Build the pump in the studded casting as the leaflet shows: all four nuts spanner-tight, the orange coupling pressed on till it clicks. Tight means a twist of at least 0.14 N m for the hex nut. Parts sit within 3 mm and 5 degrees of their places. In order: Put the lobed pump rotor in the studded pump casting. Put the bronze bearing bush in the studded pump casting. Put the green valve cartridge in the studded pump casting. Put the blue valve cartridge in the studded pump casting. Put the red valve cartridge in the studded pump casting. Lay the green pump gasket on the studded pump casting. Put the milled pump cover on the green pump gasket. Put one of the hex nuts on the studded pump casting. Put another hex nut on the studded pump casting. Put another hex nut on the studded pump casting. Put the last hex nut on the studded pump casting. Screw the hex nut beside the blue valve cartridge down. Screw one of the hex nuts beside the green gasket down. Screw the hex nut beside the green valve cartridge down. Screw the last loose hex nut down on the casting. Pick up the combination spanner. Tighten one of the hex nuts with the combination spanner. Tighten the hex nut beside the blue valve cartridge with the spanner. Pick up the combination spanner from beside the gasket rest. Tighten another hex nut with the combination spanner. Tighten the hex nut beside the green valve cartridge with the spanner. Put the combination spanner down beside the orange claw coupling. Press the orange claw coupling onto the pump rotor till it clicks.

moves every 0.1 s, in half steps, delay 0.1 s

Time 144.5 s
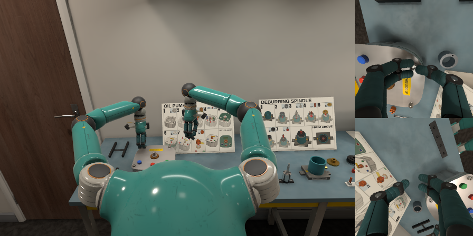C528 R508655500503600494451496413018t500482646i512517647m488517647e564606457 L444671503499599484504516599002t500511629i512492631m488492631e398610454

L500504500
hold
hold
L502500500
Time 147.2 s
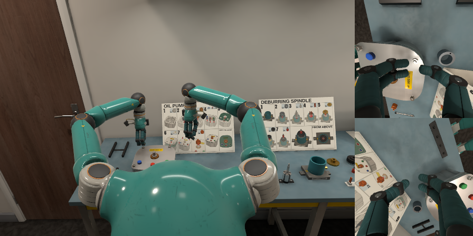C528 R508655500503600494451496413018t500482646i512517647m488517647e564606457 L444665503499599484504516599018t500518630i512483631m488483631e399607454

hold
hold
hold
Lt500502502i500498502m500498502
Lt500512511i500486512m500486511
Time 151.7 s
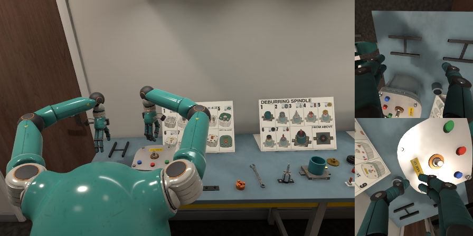C528 R461657502502600495463496407017t500482646i512517647m488517647e515607457 L396662501499599484501516599115t500567646i512435647m488435647e345606456

R560518496504438504500 L576502434506456504500t500493500i500511500m500511500
R558518498504442504500 L576502434508454504500t500494500i500511500m500511500
R548516499504456502500 L574502436508454502500t500494500i500512500m500512500
R536512498502470502500e531500486 L574502436508454502500t500494500i500511500m500511500
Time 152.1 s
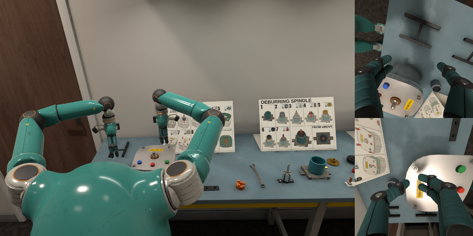C528 R474660502500600499505499400017t500483646i512517647m488517647e528610453 L413662487499600491470509595093t500558646i512447647m488448647e347603457

R520510499500486500500 L574502438508456502500t500493500i500511500m500511500
R508506500500496500500 L572500440508458500500t500492500i500512500m500512500
L561502448508464500500t500491500i500512500m500512500
R498500500 L549502457506470500500t500491500i500512500m500512500
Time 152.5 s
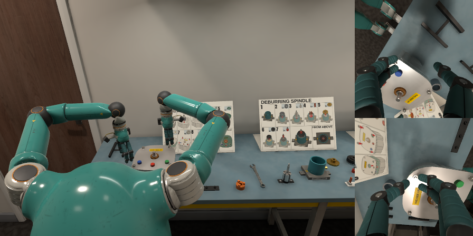C528 R478662502500600500515500401017t500483646i512517647m488517647e533611451 L429662474500600498441502581071t500550646i512461647m488461647e355600459

L538500468t500491500i500512500m500512500
L525500477500496498500t500491500i500512500m500512500
L517500485t500489500i500513500m500513500
R500500500 L508500492500500500500t500488500i500511500m500511500
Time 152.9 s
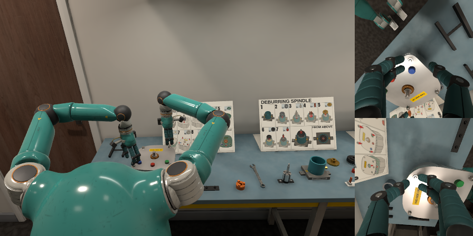C528 R478662502500600500515500401017t500483646i512517647m488517647e533611451 L436663467500600500433500575047t500539646i512475647m488475647e362598460

L504500498t500488500i500506500m500506500
Lt500487500i500504500m500504500
Lt500487500
Lt500497499i500504499m500504499
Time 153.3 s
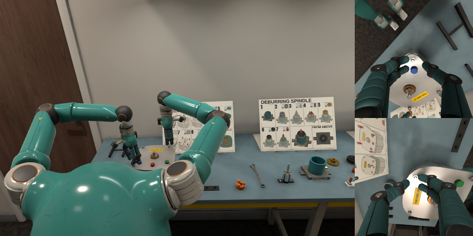C528 R478662502500600500515500401017t500483646i512517647m488517647e533611451 L437663467500600500433500575024t500524646i512483647m488483647e363598461

R500502500500498500500t500505500i500495500m500495500 L500500500500496500500t500496500i500505500m500505500
R500506498500484500500i500494500 L500506502500482500500t500494500i500506500m500506500
R498510498500468498500t500506500i500494500m500494500 L500512504500468498500t500495500i500505500
R498512498500462498500t500504499i500496499m500497499 L500514502500462498500t500494500e500494498
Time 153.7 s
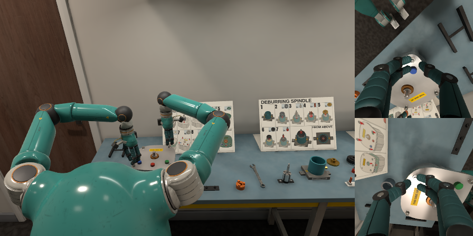C528 R478663501500600500523500403009t500487646i512513647m488513647e533611451 L437663467500600500427500568012t500517646i512488647m488488647e363598461

R498512500500460500500t500511495i500491496m500491496 L498512500500460500500t500498499
R500512500500460500500t500501500i500499500m500498500 L500512498500460500500t500493497i500505498m500505498
R500514500500464500500m500500501 L500514498500464500500t500497500i500501500m500501500
R500514500500478500500 L500514500500478500500t500495499i500503499m500504499
